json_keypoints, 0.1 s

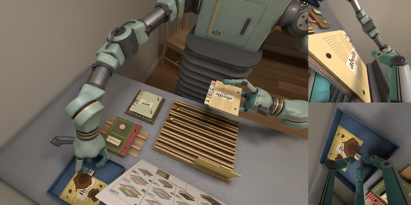R 754 -238 39, 38 4 -92, -92 -8 -38, 27, tips 0 -22 146, 19 11 146, -18 11 147. L 341 66 182, 5 -100 -2, 0 -2 100, 65, tips 0 41 147, 35 -20 147, -35 -20 147. Base. Camera 770 4 588, -53 -26 -81, -47 88 2
{"right": {"points": [707.9, -242.2, 149.4, 775.3, -236.0, 47.5, 732.1, -239.9, 29.6], "thumb": [0.0, -21.6, 146.5], "index": [18.5, 10.7, 146.4], "middle": [-18.5, 10.8, 146.5]}, "left": {"points": [334.1, 185.6, 184.2, 340.6, 65.1, 224.9, 340.8, 66.5, 139.6], "thumb": [0.0, 40.9, 146.5], "index": [35.0, -20.2, 146.6], "middle": [-35.4, -20.1, 146.8]}, "base": [0.0, 0.0, 0.000]}

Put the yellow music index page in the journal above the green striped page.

{"right": {"points": [681.5, -231.8, 190.9, 751.0, -221.6, 90.1, 703.2, -233.6, 70.0], "thumb": [0.0, -24.5, 146.5], "index": [21.5, 12.7, 146.4], "middle": [-21.4, 11.7, 146.5]}, "left": {"points": [334.3, 185.7, 184.5, 340.7, 65.1, 224.8, 341.0, 66.6, 139.9], "thumb": [0.0, 40.6, 146.1], "index": [35.3, -19.4, 146.9], "middle": [-35.5, -19.9, 146.8]}}
